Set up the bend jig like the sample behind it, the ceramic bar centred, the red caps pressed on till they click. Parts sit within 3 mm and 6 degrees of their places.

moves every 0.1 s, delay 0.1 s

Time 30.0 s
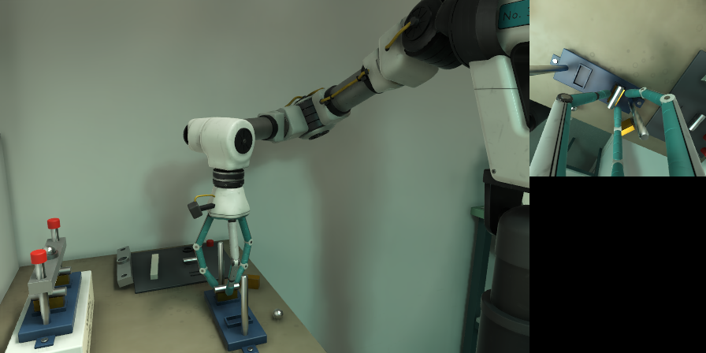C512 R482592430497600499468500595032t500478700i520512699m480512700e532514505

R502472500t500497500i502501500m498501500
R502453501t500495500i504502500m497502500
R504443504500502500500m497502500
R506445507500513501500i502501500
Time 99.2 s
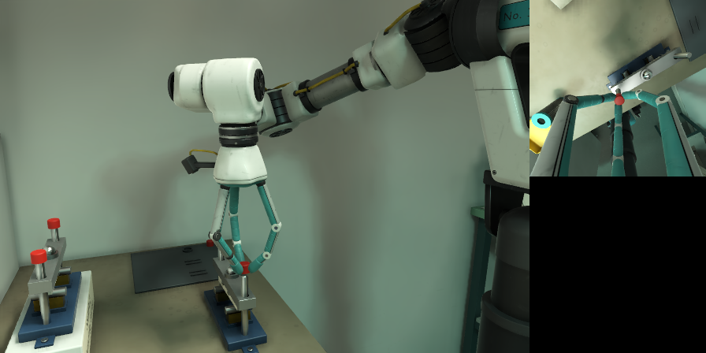C512 R492569400503600503566496575012t500490698i513508699m490507698e508510484

R501499499
hold
R501500499
R502500499502500500500
R502501499
R502501498502500499500
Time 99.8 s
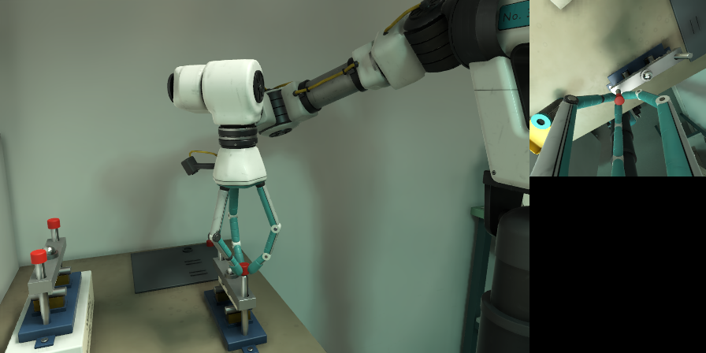C512 R492570400503600504566496575012t500490698i513508699m490507698e507510483

R501503498
R501505499
R502506499t501519493i467483483m529485486
R502504500
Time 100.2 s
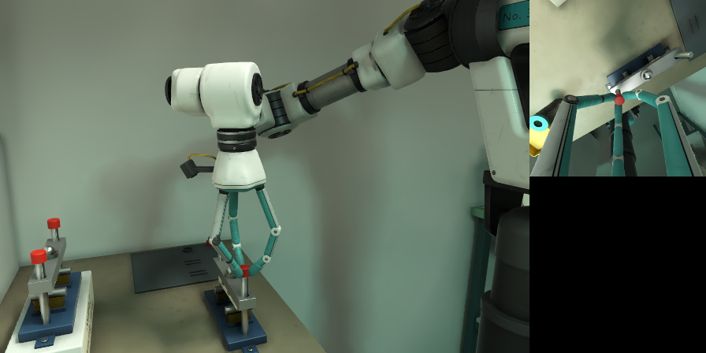C512 R492571400504600505566494575012t500490698i513508699m490507698e507511482

hold
hold
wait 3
R501501499
R501503499
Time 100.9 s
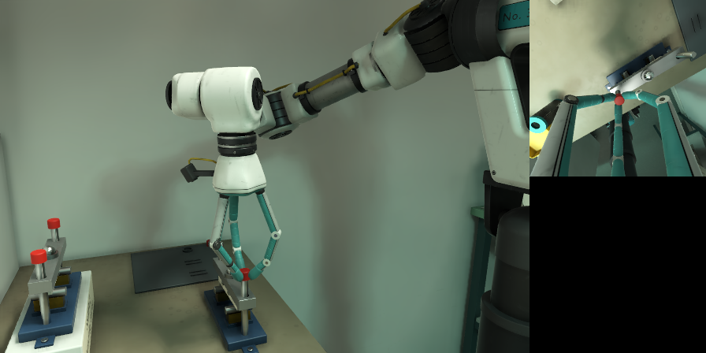C512 R492572400504600505566494575012t500490698i513508699m490507698e507511483

R501505499t501518494i467482483m530486486
R502505499
R502506499
R501508500
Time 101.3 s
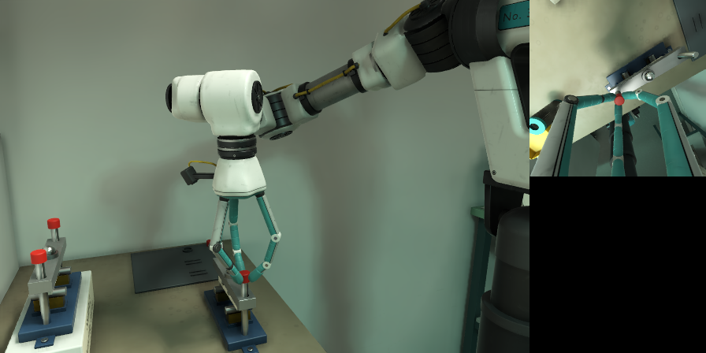C512 R492573400503600505566494575012t500490698i513508699m490507698e507512483

R501509500
R501510500
hold
Rt500522491i470482486m527483487
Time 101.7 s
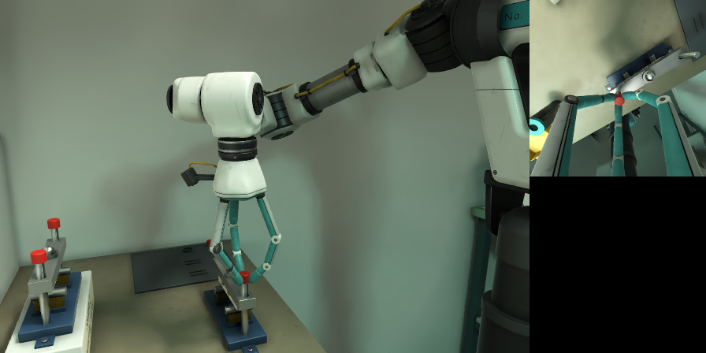C512 R492574400503600505566494575012t500490698i512508698m490508698e508512483

hold
R502509500
hold
hold
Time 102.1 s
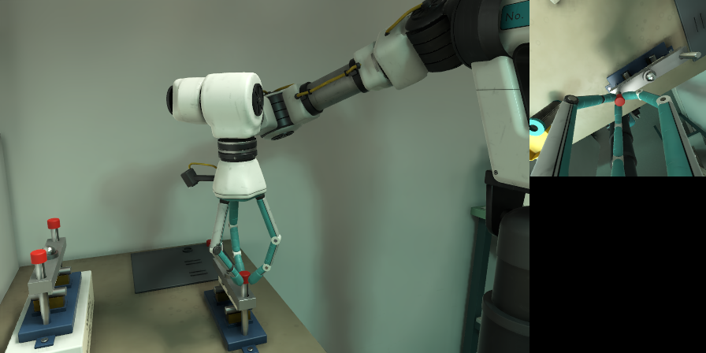C512 R492574400503600505566495575012t500491697i513509698m489507698e508512483

R502505501
R502502501
R502499501
R502497501
R502497500
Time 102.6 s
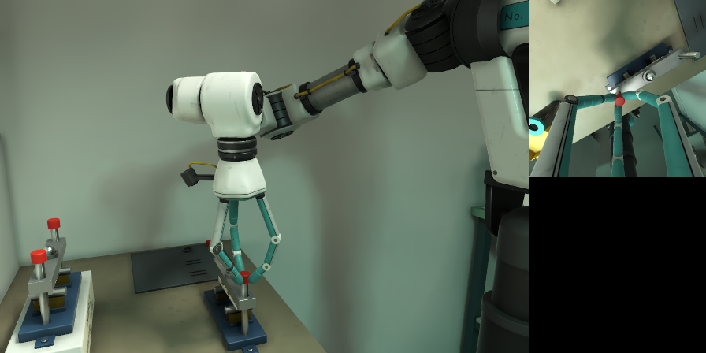C512 R492574400503600505566494575012t500491697i513508699m489507698e508512483

hold
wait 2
R502499500t500516494i477486490m521488490
Rt500506498i492495497m507496497
Rt500499500i501500500m499500500
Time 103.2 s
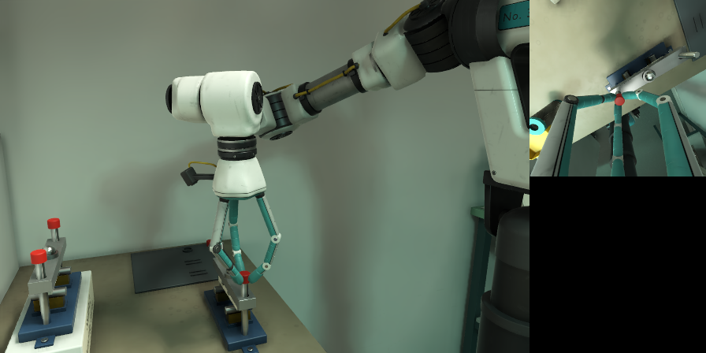C512 R492573400503600505566494575015t500489698i514508699m488507699e508512483

Rt500499500i501501500m499501500
Rt500499500i501501500m499501500
Rt500499500i501501500m498501500
Rt500497500i503502500m497501500
Rm498501500
Ri500501500
Rt500497500i500499500m499501500
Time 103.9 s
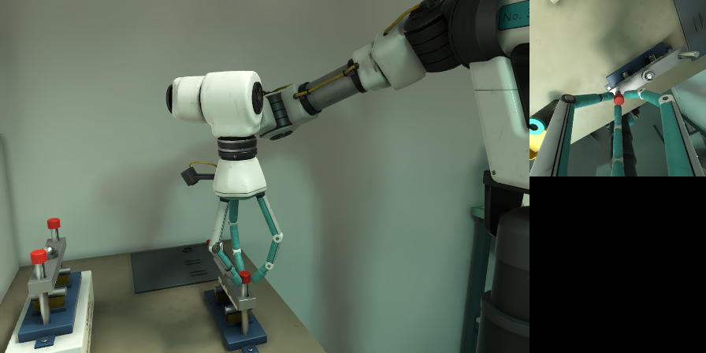C512 R492574400504600505566494575023t500485698i517511699m485509699e508512483

Rt500496501i500499500m498501500
Rt500496501
Rm499500501
Rm499500501
Rt500499500
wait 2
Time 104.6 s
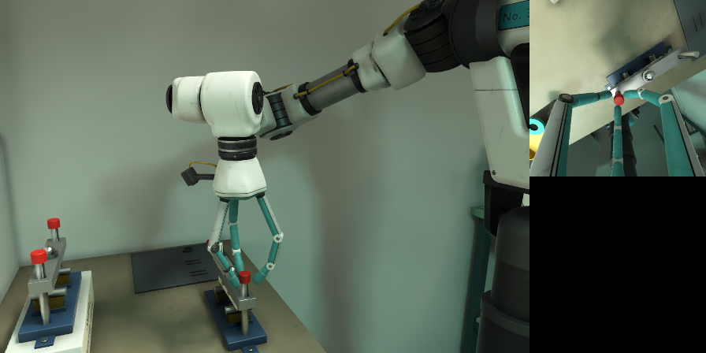C512 R492574400504600505566494575027t500480699i517510699m482510700e508512483

R501487499
R500476502500499501500t500499500m501499499
R496471518499497505500t500504499i495497499m506496498
R493474536497494509500t500501500i500500501m501500500
R490484554496491513500t500502499i497498499m503498499
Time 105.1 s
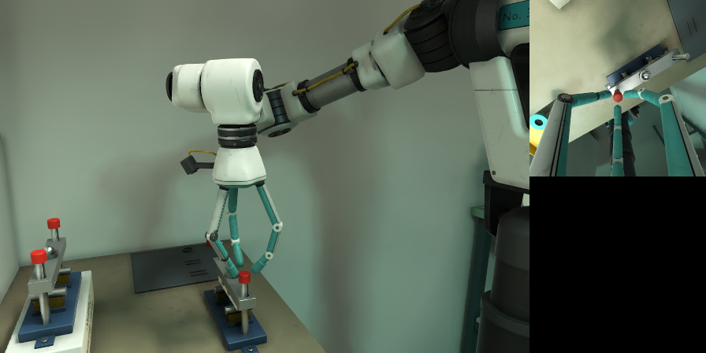C512 R492568401502600504565495576025t500480699i516509699m484509699e507509484

R489493563496488514500t500499501i502501501m497502501
R487501566499486513500t500499501
R486504566502484510500
R486506565505483509500
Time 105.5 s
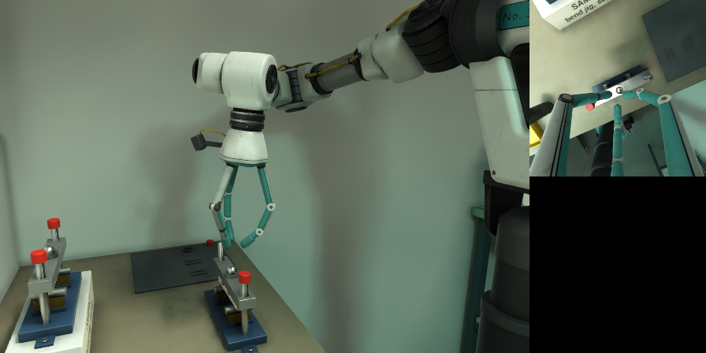C512 R486565421487599500555508583024t500481699i516509699m484509699e521494506

R486506564507482509500
R487507564510482509500
R486507564511482509500
R486507564511482506500
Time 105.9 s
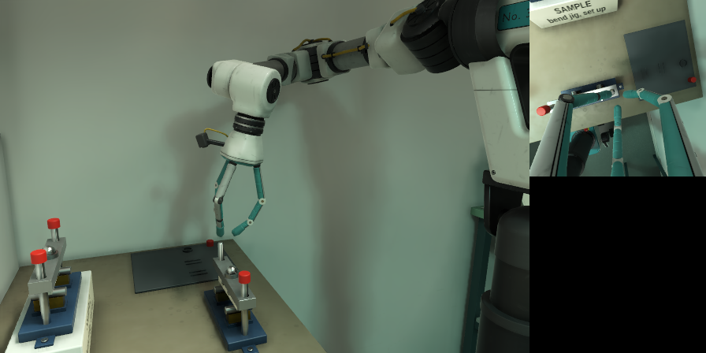C512 R480567443476597503536506593026t500480700i516509700m483510699e536476518

R484507565511482503500
R484506565511482500500
R484507565511482498500
R484507565510483498500
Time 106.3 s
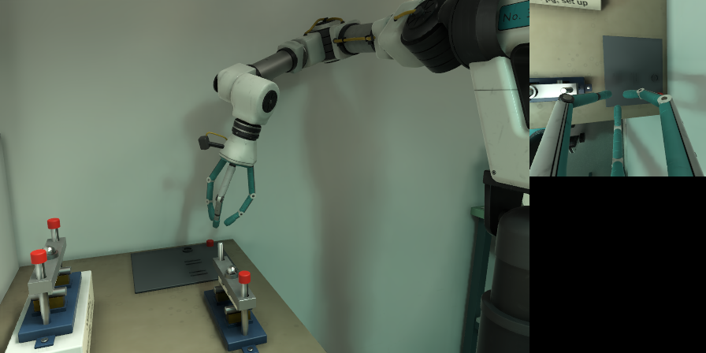C512 R474570465470595509515495599026t500480700i516509700m483510699e546463522

R484509565510484496500
R483512564509486492500
R482518561508487486500
R482528554507489482500
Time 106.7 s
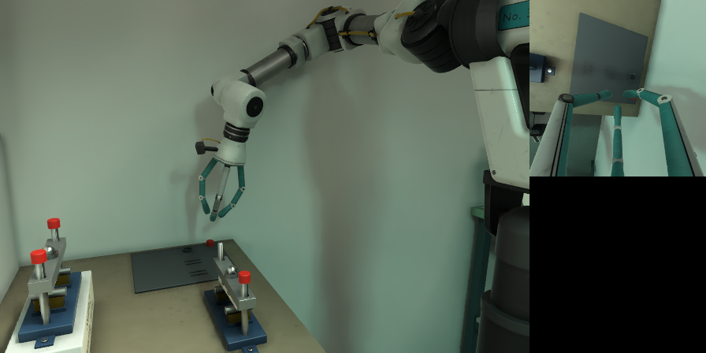C512 R468574488473595515496484599026t500480700i516509700m483510699e549457522

R485536544505491482500
R490536530503493487500
R496530517502496492500
R500518507
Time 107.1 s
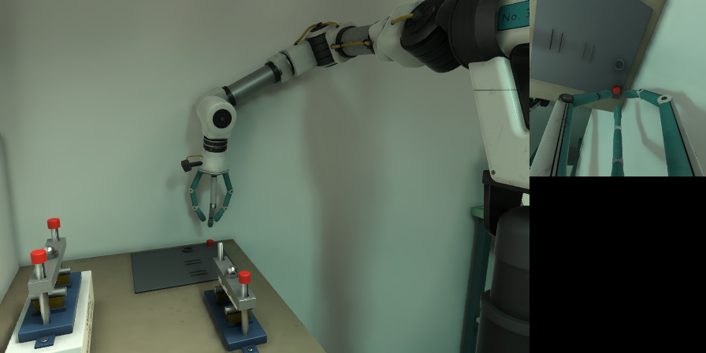C512 R463585504490598518481480596026t500480700i516509700m483510699e542468521

R501507502501499499500
R501501499
hold
hold
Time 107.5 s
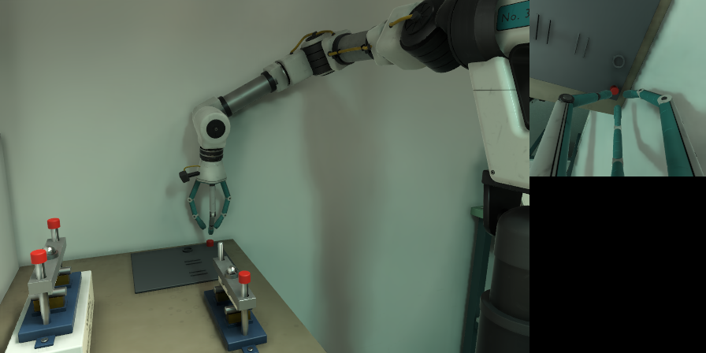C512 R463590507493598519479480596026t500480700i516509700m483510699e540472520

R501506499
R500513499
R501520499
R501521499
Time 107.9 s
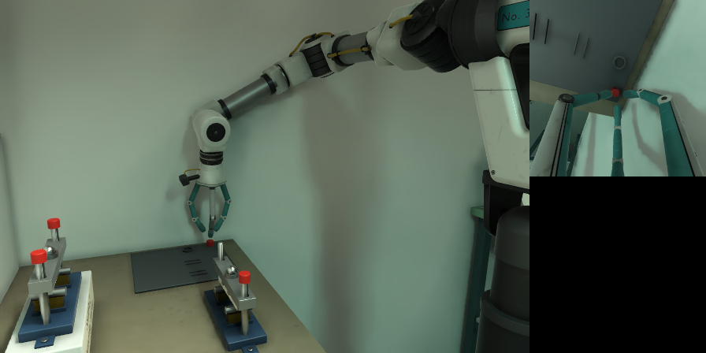C512 R463592506493598519479480596026t500480700i516509700m483510699e540473520

R501520498
R501515499
R501509499
hold
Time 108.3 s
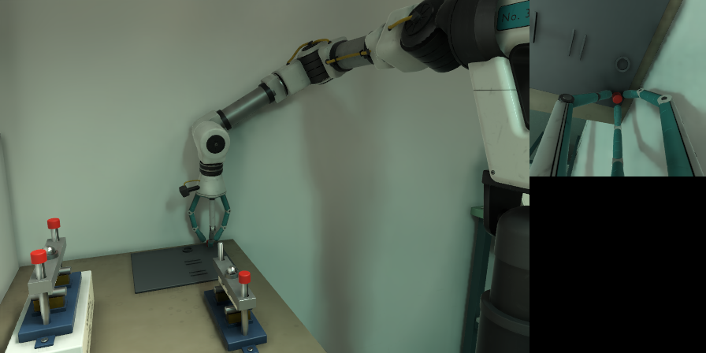C512 R463599506493598519479480596025t500481699i516509700m483510699e538478519

hold
Rt500505500i495497500m505498500
Rt500510500m509495500
Rt500504500i495497500m504498500
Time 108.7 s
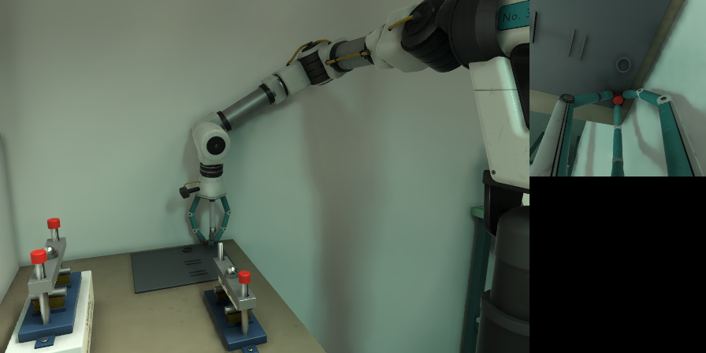C512 R463600506493598519479480596020t500484699i514508700m485509699e538478519

Ri497498499
R501500500t500503498i491495496m507495496
Rt500507497i488493495m511493495
Ri489494496
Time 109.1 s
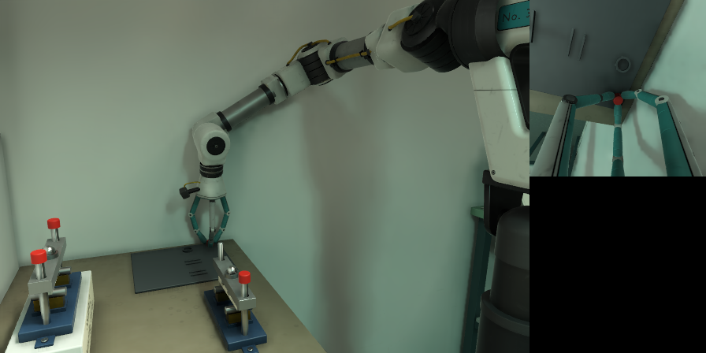C512 R463600506493598519479480596016t500486699i512507699m487508699e538479519

hold
Rt500505499i491496497m509495497
hold
hold
